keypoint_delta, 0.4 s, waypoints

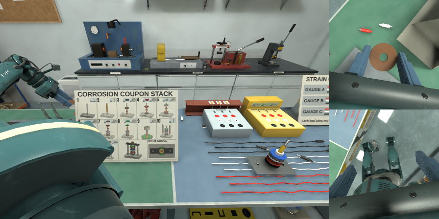R 292 53 55, 0 100 0, 72 0 -69, 110. L -455 323 546, 44 87 22, 48 -1 -88, 49. Base. Head 44 34. Camera 503, 0 56 83, 100 0 0

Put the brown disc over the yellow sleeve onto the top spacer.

R500500500 L630461572490501480523500473 B500500500
